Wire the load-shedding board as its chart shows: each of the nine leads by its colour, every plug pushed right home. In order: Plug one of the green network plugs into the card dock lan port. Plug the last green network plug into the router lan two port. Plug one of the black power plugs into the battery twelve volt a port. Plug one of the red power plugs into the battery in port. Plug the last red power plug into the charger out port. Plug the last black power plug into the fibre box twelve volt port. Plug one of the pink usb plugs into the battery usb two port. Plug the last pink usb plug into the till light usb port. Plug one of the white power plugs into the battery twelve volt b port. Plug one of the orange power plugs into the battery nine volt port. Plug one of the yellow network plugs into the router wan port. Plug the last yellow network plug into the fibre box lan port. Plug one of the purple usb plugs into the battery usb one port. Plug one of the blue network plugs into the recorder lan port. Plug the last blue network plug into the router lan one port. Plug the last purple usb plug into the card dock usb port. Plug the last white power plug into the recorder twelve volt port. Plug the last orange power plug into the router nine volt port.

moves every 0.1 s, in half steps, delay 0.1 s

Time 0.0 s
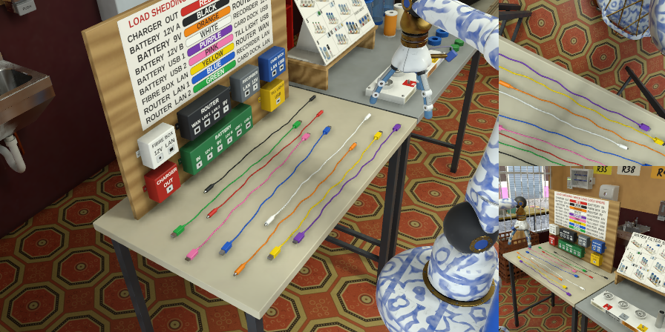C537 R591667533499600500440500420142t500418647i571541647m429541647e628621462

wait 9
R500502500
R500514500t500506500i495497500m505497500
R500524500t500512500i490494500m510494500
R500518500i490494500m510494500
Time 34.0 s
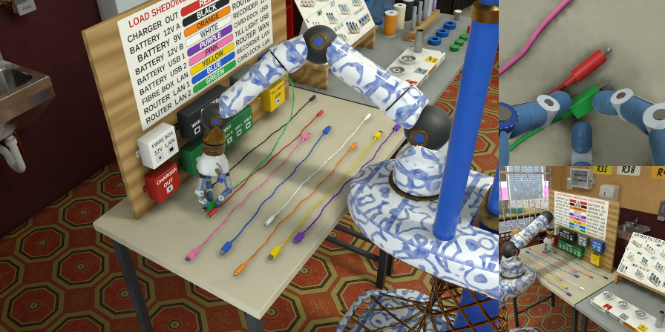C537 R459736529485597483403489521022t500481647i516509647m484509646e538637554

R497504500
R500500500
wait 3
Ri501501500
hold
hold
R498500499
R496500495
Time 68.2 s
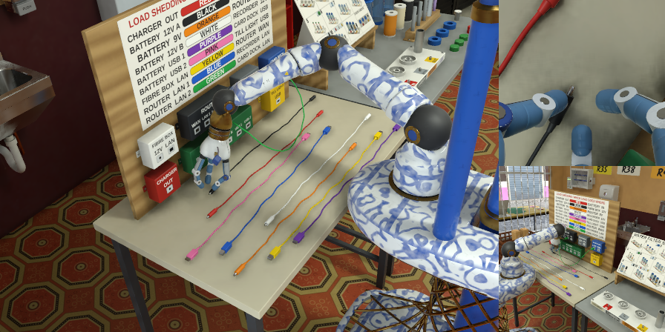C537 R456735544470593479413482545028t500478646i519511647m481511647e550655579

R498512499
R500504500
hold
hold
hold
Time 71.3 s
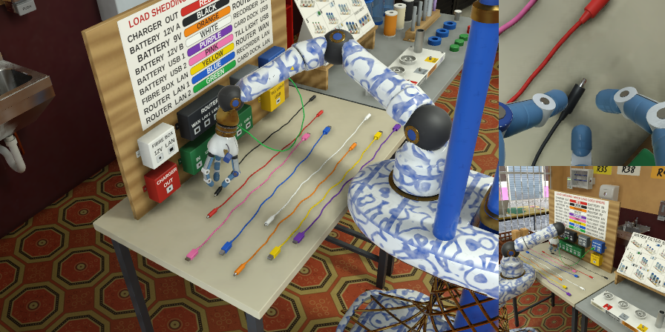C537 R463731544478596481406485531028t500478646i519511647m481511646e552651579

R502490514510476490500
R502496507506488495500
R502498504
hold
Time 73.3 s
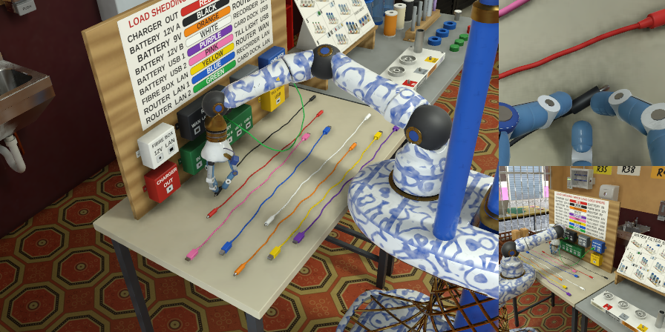C537 R463737545493598483401491488019t500482647i515508646m485509647e544660576

Ri501501501
hold
hold
Ri500501501
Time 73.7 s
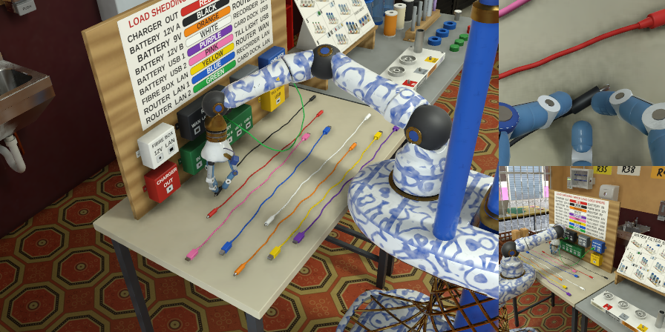C537 R463737545493598483401491488020t500482647i516509647m485509647e544660576

hold
R500500500
R500500497
R499498494i501501500
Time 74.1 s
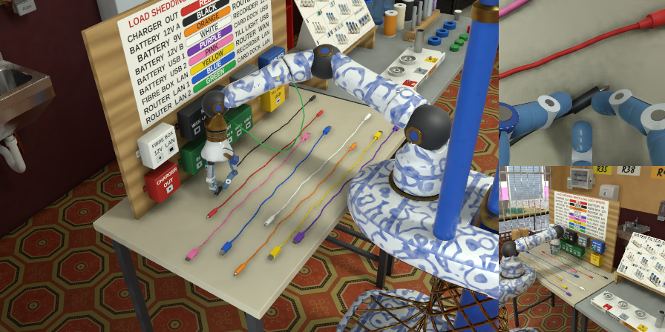C537 R463737545493598483401491488020t500482647i515509647m485509647e544659576

R498500493i501501500
R496504495
R498508496i500499500
R500508497
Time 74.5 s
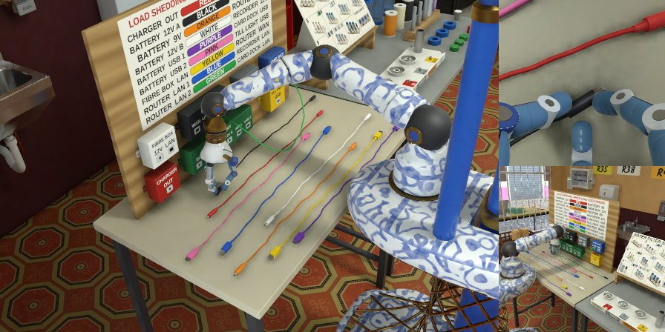C537 R462738544493598483401491488020t500482647i516510647m485509647e544660575

R501508498
R500510500
R500510497i501500501
R500510497
R500510497
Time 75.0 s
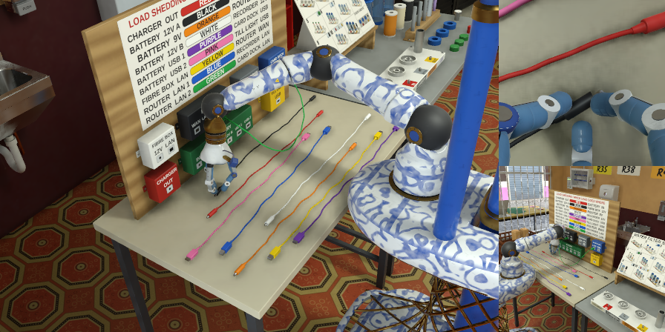C537 R462738543493598483401491488019t500482647i514508645m485509647e543660575

R500510497i503501502
Ri504502503
hold
Ri505502504
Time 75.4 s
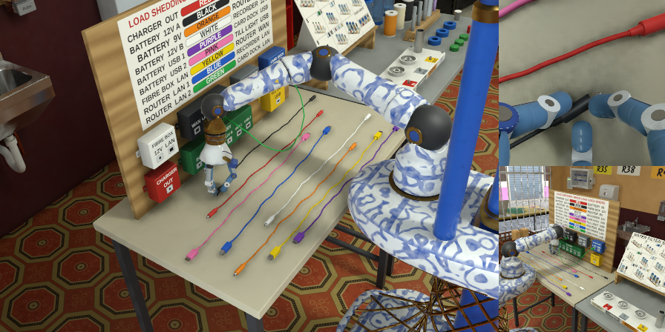C537 R462738542493598483401491488018t500482647i513508644m485509647e543660575

R500510500i506502504
Ri505502504
Ri504501503
hold
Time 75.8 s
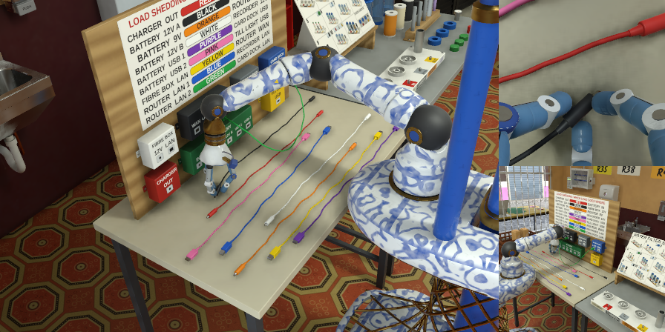C537 R462739542493598483401491488020t500482647i516509647m485509647e543660575

hold
Rt500503500i501500501m502498500
R501508498t500505500i499499500m504497500
R501508498498500499500t500505500
R500506500496500502500t500500499m505498500
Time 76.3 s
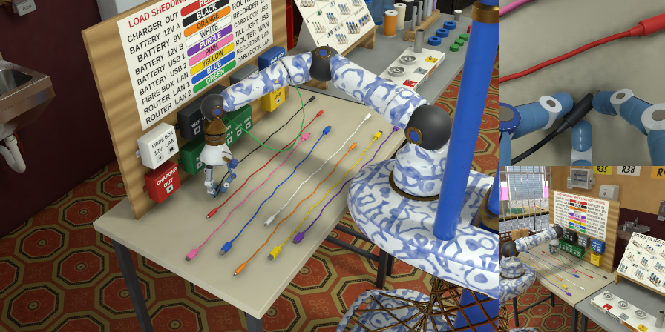C537 R462739542493598483401491488018t500483647i516510647m486508647e543660575

R500506503492500504500t500499499i500499500m505498500
R500504503488500506500t500501499m501500499
R500502503486500505500t500506498i496497498m503497497
R502500501486500505500t500509498i493495497m505496496
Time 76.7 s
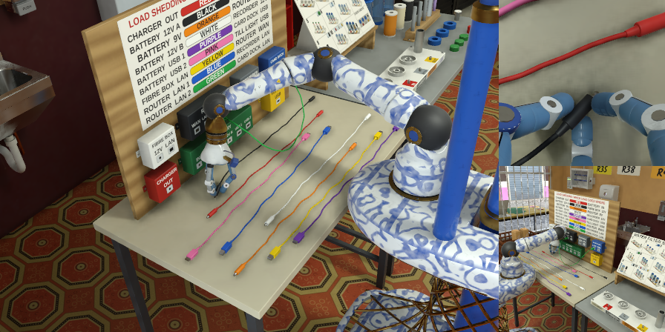C537 R462739542490597477401487489015t500484646i515509647m490506647e545662577

R502494501t500508497i492495496m507495496
R502486501i494496497
R500480500t500506497m506494496
R500476500
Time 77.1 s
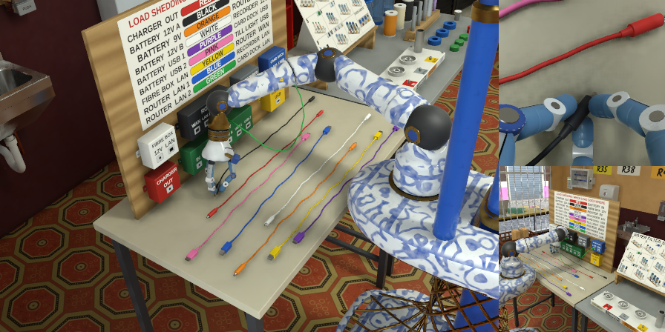C537 R462737542488595471402484490011t500487646i512508646m490507646e547664579

R500484500
R500494500
hold
hold
R507496498497508500500t500510496i491494495m509491494
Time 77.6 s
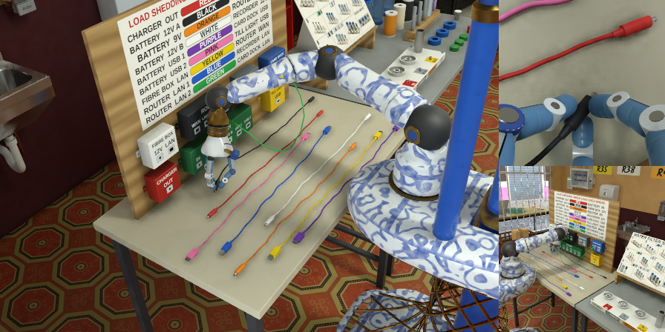C537 R462734542488595471402485490011t500486646i512508646m490507646e548662579

R513492493495518504500t500513494i486492492m514488491
R524488491491532506500t500513493m514488490
R533484487488542506500t500513493
R537482491487550507500t500514492i485491490m514487489
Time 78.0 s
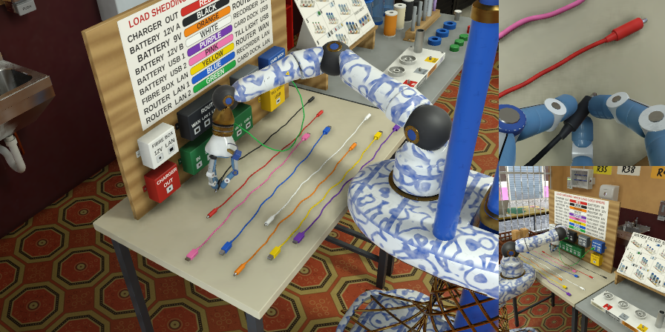C537 R464733541482594470402482504010t500487646i512508645m491506646e553659583

R538484494487552510500t500516492i483489489m517486488
R537486498487552513500t500517491i481488487m519485486
R535488504490552513500t500518490i480488486m519484485
R531488509490552513500
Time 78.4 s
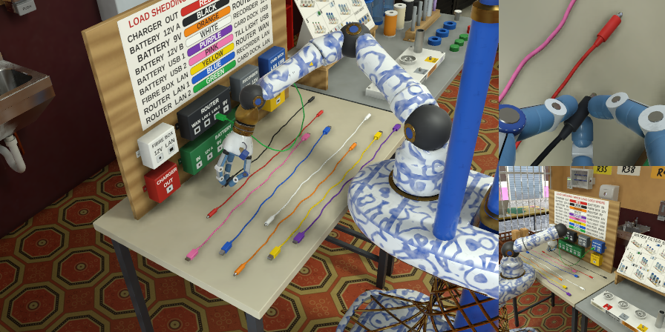C537 R472730540462588472413476543009t500487646i512508645m491506645e567648587

R526492509492550514500i480488486e519390439
R520496510493544512500e497386412
R516496509494536508500e498432440
R511496511495534506500e515496504
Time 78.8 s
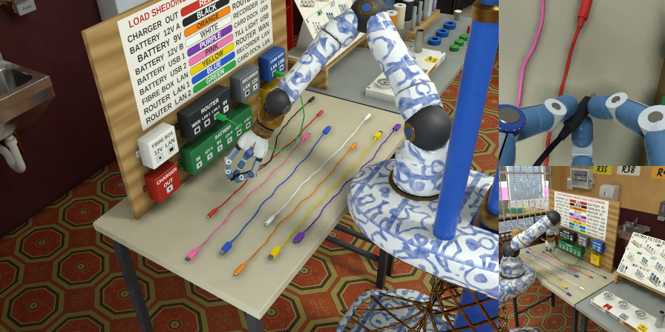C537 R477727542445582485437471572009t500487646i511508645m491506645e571625574

R507496518497540510500i481488487m518484486e525544552
R500492523501548516500t500513494i487492492m512487491e521564561
R493490530501552518500t500514492i485491490m514486489e504564548
R486492532501554518500t500516491i483489488m516485487e481554528
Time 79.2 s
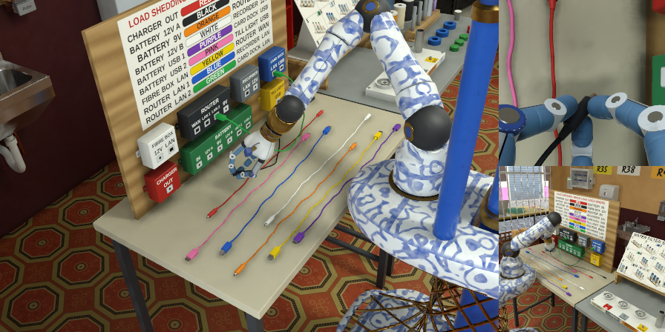C537 R479727546437577501464469588009t500487646i511508645m491505645e575631580

R477498533504554518500t500519489i481488486m519484485e456548512
R468500531506554515500e440540497
R464500530506546512500e437534487
R465502529506536509500
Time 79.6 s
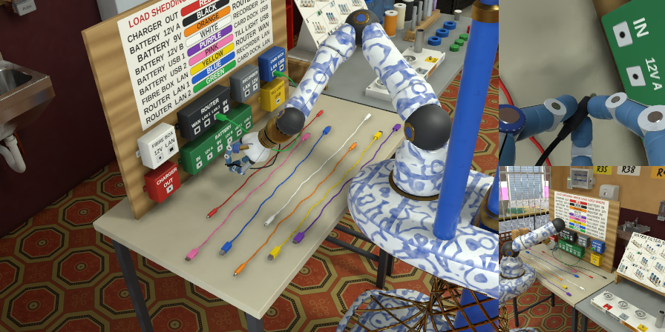C537 R474725554433568529505465594009t500487646i511508645m491505645e567641584

R473502522505524506500
R481500511
R491500506t500515492i485490490m514486489
R498500503500502500500t500513493i487491492m511487491
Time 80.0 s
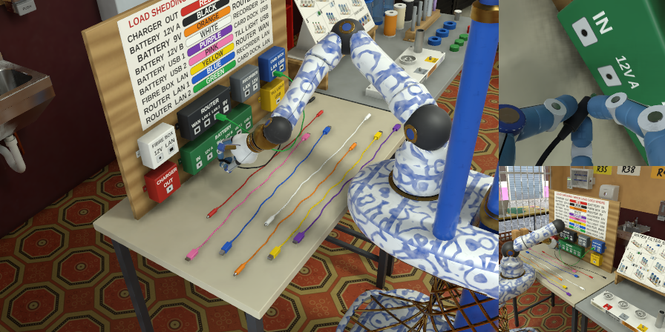C537 R468725559435564542523464590009t500487646i511508645m491505645e559645581

hold
hold
R496502505500502497500
R491502508499504492500
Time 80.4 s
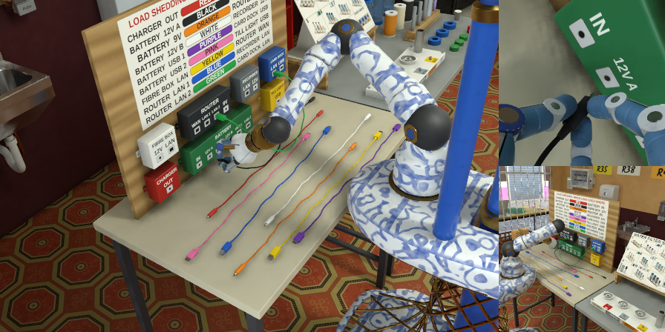C537 R467725559436564543524464590009t500487646i511507645m490505645e559645581

R486504512497506488500
R482504514495506486500
R482502514496504489500
R487500510498502493500
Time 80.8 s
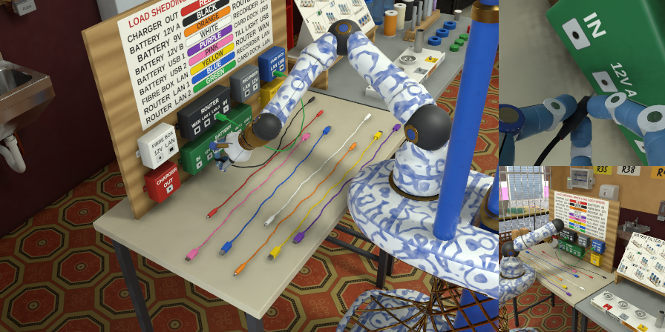C537 R464726562443569544524463590009t500486646i511507645m490505645e557644579

R490500507
R490500507
R492500507
R495498506
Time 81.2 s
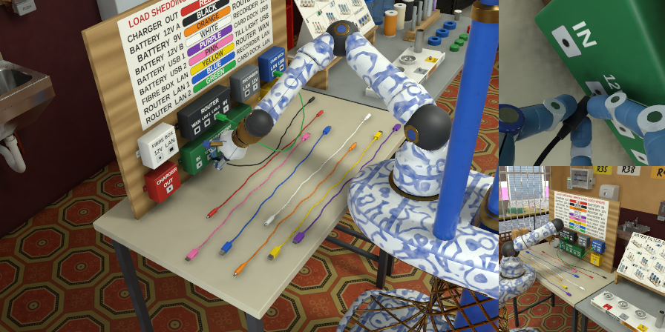C537 R462726564445572543524464590009t500486646i511507645m490505645e555644578

Rt500517491i487491491m514486489
Rt500515492i490493493m513488491
Rt500517491i489492492m515488489
Rt500519490i487490490m517487487
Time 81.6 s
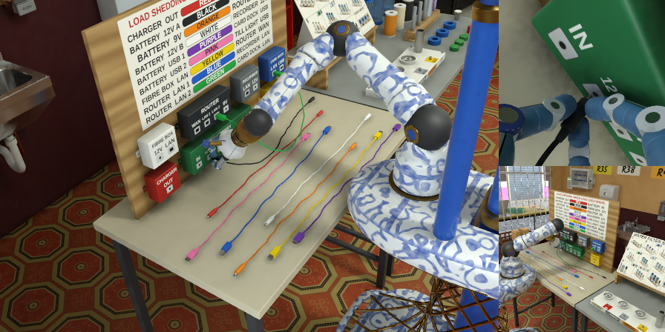C537 R461726564445572543524464590008t500486646i509506645m489503645e555644578

Rt500520488i485489488m520485485
R500500500
R503500500e500506503
R508500496t499517491i488490491m516487488e502504504
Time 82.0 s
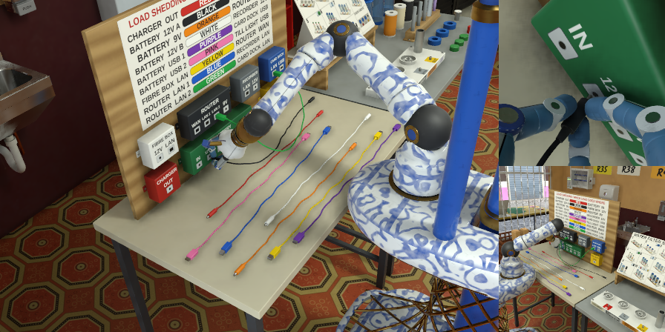C537 R462726564445572543524464590008t500487646i509507645m490503645e555644578

R514500491t499514493i492492494m513489491e504496501
R518498486t499514493e503496500
R518498486t499515492
R516500489t499515492
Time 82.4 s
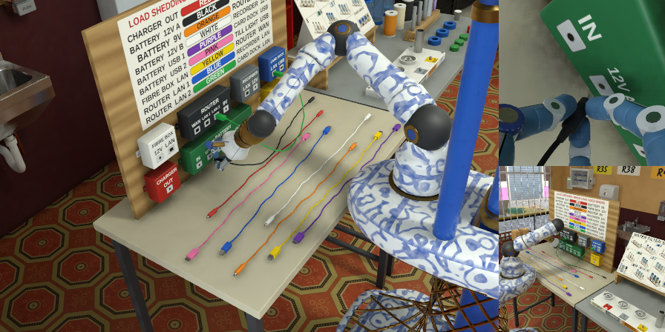C537 R464726562445571543524464590008t500486646i510507645m490504645e556644579

R510500493
hold
R501500498
hold
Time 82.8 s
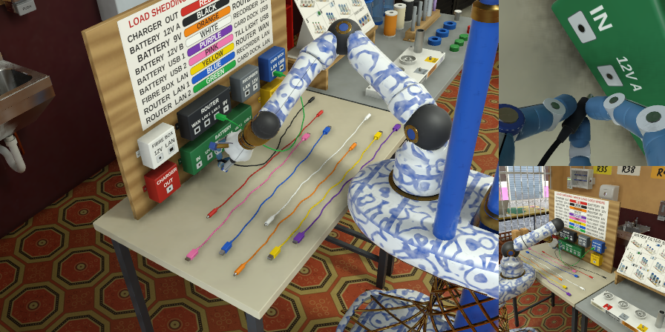C537 R467726561445572543524464590008t500486646i510506645m490504645e557643579

hold
R500500500502500504500
R502500501506498512500
R503500500510494520500t499516491i492492494
R503500500515492524500
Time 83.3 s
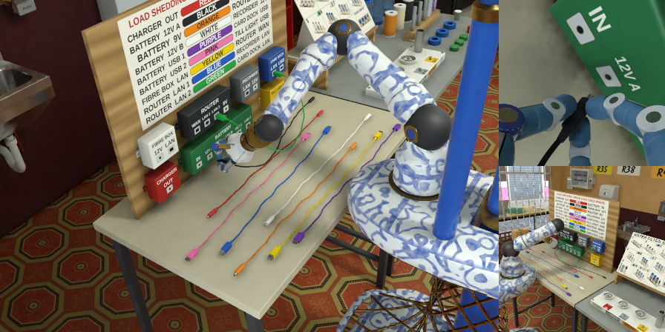C537 R467726561440567545525462589008t500486646i510506645m490504645e557644579

R503500500513492523500
R503500500508494516500t499517491i490491493m515487490
Rt499516492i492492495m513488491
R500500500t499516492
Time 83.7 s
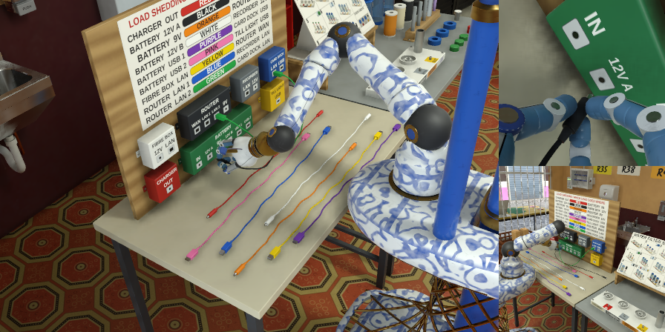C537 R467726561430554546526459588008t500487646i510507645m490504645e557647581

R500500500502500501500t499516492i493492495
R500500500t499516492
Rt499516491
hold
R495500504
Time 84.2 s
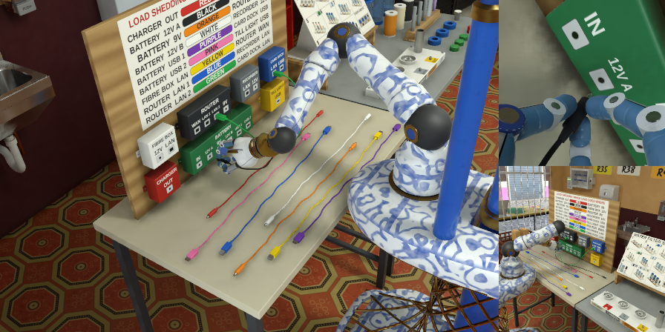C537 R467726560429553546526459587008t500487646i510506645m490504646e557647581

R487500507503500500500e496506499
R481500511506498499500t499516491e494510501
R482500514504498501500t499516492
R486500512t499516491
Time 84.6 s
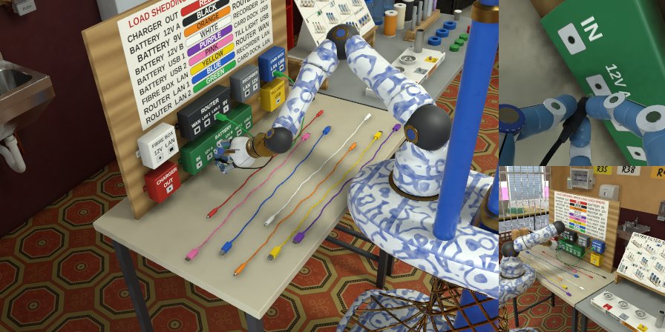C537 R464726562429553547525457587008t500487646i510506645m490504646e556648581

R490500507t499516491i493493495
R491500506t499516491
R494500505t499516491
R495500504t499518490i491491494m516487489
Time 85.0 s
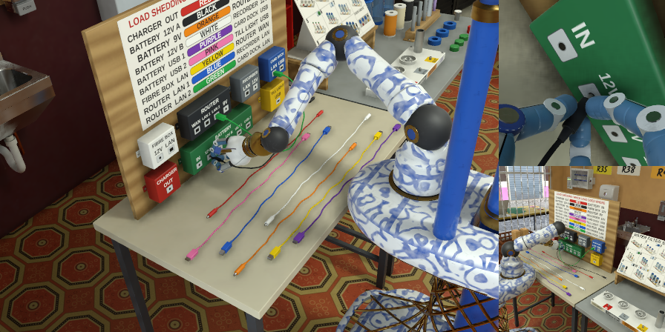C537 R462726564429552547525457586008t500487646i510506645m490504646e556649581

Rt498520488i489490492m518486486
Rt498521487i487489490m520484484
Rt498521488i487489491
Rt498520489
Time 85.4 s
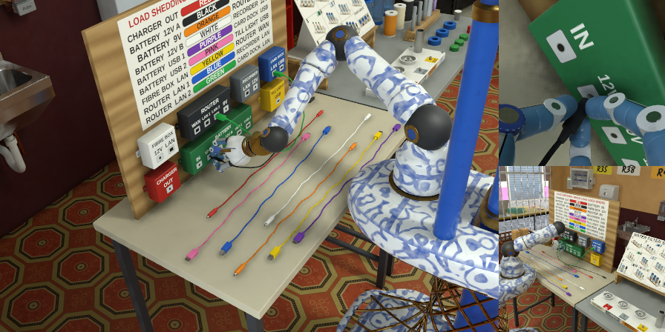C537 R461726564429552547525457586008t500487646i510506645m490504645e556649581

Rt498520489
R496500502505500504500t498520489
R495502504507500508500t498520488
R494502505507502510500t498520488i488489491m520485485
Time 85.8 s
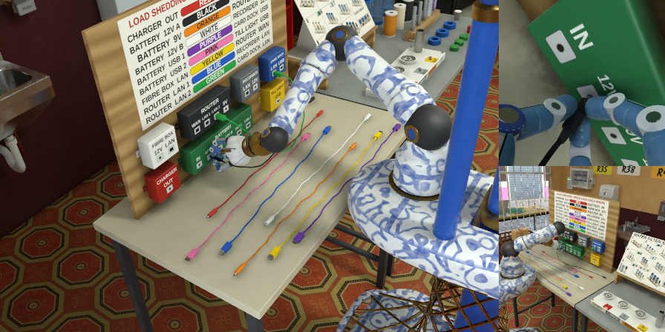C537 R461726564428551548526456586007t500487646i510506644m490504645e555649581

R492502507509502512500t498520488
R491500508509500512500t498520488
R491500508507500510500t498520488i489489492
R488500509504500508500t498520488
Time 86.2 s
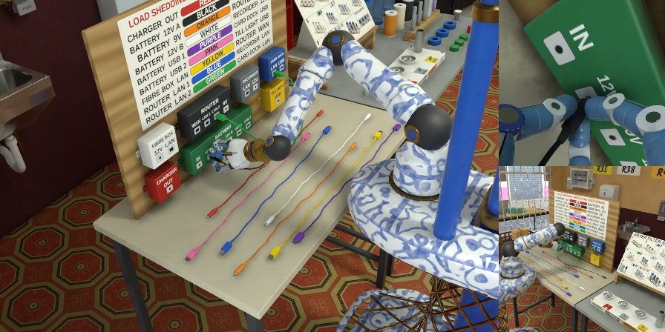C537 R461726564425543550529453583007t500487646i509506644m490503645e554652581

R490502507t498520489m520487486
R491500508502502501500t498520489m520488486
Rt498520489
Rt498520489i490489493
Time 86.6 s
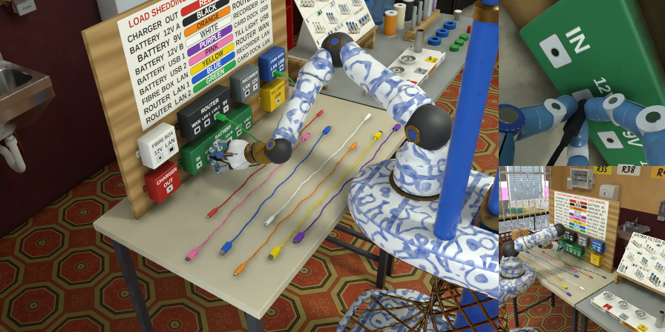C537 R460726564423539551531453583006t500487646i509506644m490501645e553654581

Rt498520488
R499500502500500500500t498520488m521489485
Rt498520488
Rt498520488
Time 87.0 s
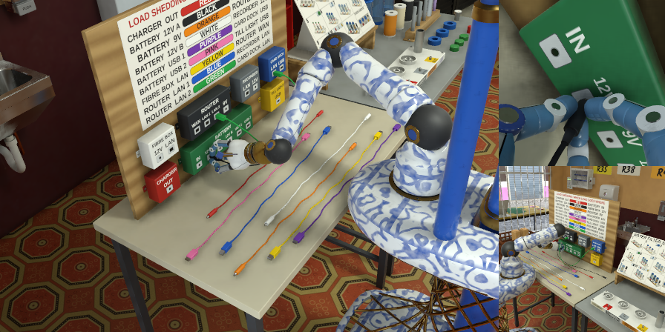C537 R460726564423539551531452582007t500487646i509506644m490502645e553654581

Rt498520488
R500500500t498520488
Rt498519488i490488492
Rt498520488
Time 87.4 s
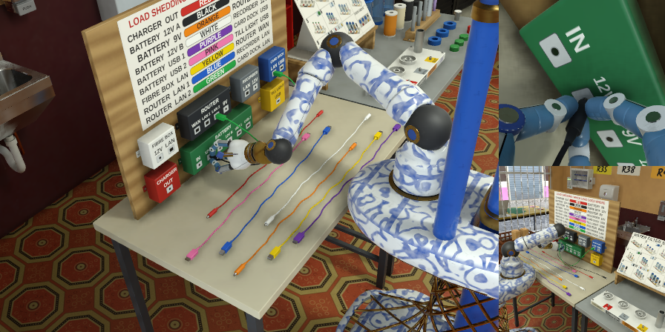C537 R461726564423539551531452582006t500488645i510506644m491503645e553653581

Rt498520488
Rt498519489i489490492m520488486
R495500504t499509495i495494496m510494494
R491502508t500499500i500499500m500499500
R491502508i501500500m499500500
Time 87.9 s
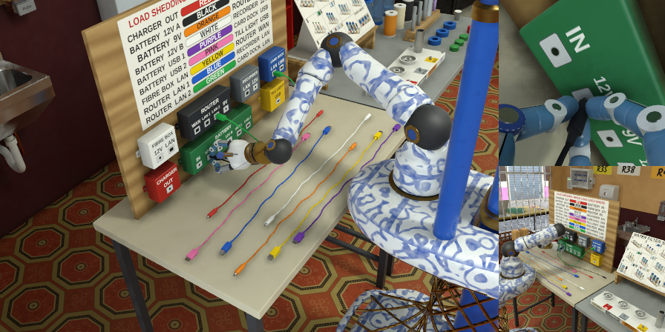C537 R460726564423539551531452582007t500488645i510507644m491503645e553653581

Rt500498500i502501501m499501500
R495502504t500499500i503501501m499502500
Rt500498499i504502501m498502499
Ri505502502
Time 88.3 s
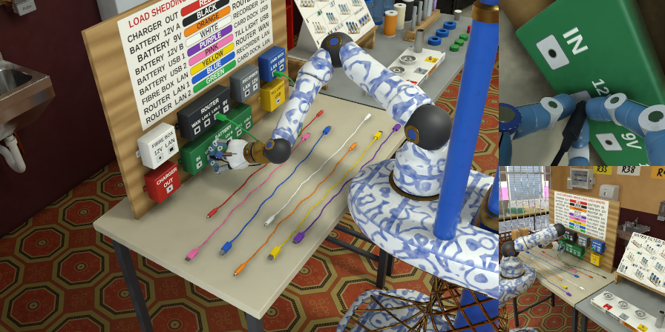C537 R460726565423539551531452582010t500485646i510507643m488504646e553654581

Rt500499499i506503502
Ri507503503
hold
Rt500501501i508503504
Ri508504504
R500500500502500501500i509504505
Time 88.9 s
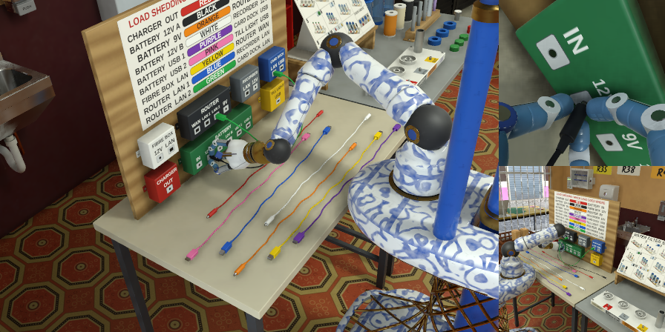C537 R460726565423539551531452582013t500484645i511507643m487505645e553654581

R504502498504502505500i510504505
R508502496506502509500i510504505
R513502493506502512500i508504503
R519502489509502514500
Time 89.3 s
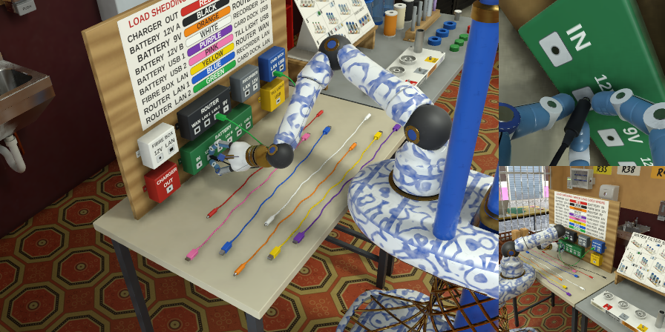C537 R461726564422534553534452581017t500484646i517509647m487505645e552655581

R518502486509504514500i498500499
R518502486509504514500i494497498
R520504487509502514500t500499500m499502501
R517502488507502513500t500498500i497498499m497503501
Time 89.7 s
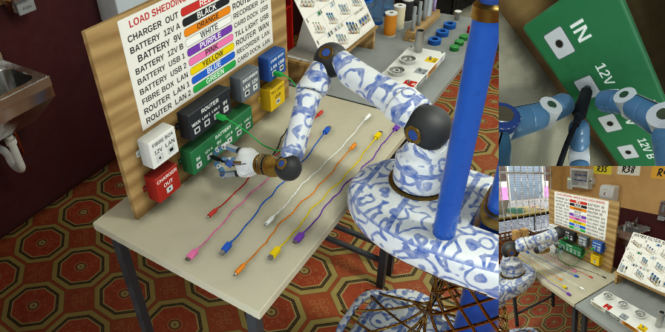C537 R465726562420521556541451577017t500484646i517510646m487505645e548660580

R512502491506502512500t500497501m497504502
R506502495i501501501
hold
Rt500499500
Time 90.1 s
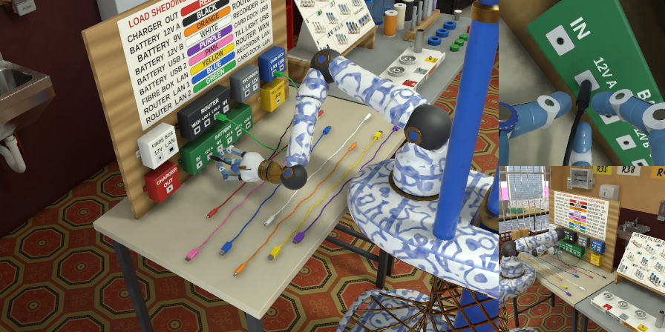C537 R467727560419514557544451575020t500482647i516509646m484509646e546664578

Rm499501500
Rt500501500i500499500m501500500
R500500500502500501500t500505500i496497500m504498500
R498502499
Rt500505500i495498500m504498500
Rt500505500i495497500m504498500
